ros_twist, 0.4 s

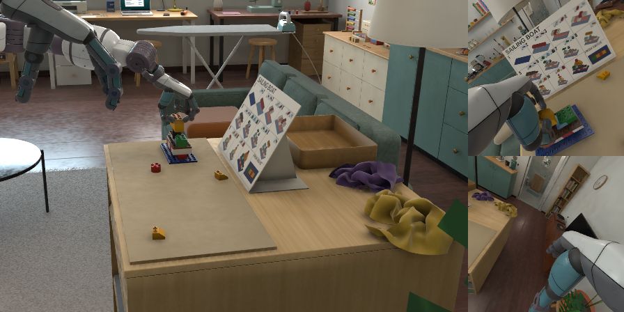R 631 -368 486, -1 0 -100, 100 0 -1, 119, tips 21 -14 152, 30 130 154, 6 130 155. L 700 657 128, 1 0 -100, -96 -29 -1, 13, tips 26 -33 134, 27 -79 136, 9 -55 79. Base. Camera 909 -1314 736, -1 94 -35, 100 2 2

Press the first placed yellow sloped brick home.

right_twist: {linear: {x: 0.000, y: 0.000, z: 0.000}, angular: {x: 0.00, y: 0.00, z: 0.00}}
right_gripper: {position: 0.119}
right_thumb: {thumb_x: 0.000, thumb_y: 0.000, thumb_z: 0.000}
right_index: {index_x: 0.000, index_y: 0.000, index_z: 0.000}
right_middle: {middle_x: 0.000, middle_y: 0.000, middle_z: 0.000}
left_twist: {linear: {x: 0.002, y: -0.005, z: 0.012}, angular: {x: 0.00, y: 0.00, z: 0.00}}
left_gripper: {position: 0.016}
left_thumb: {thumb_x: 0.001, thumb_y: 0.026, thumb_z: 0.007}
left_index: {index_x: -0.002, index_y: -0.028, index_z: 0.010}
left_middle: {middle_x: 0.000, middle_y: 0.000, middle_z: 0.000}
cmd_vel: {linear: {x: 0.000, y: 0.000}, angular: {z: 0.000}}
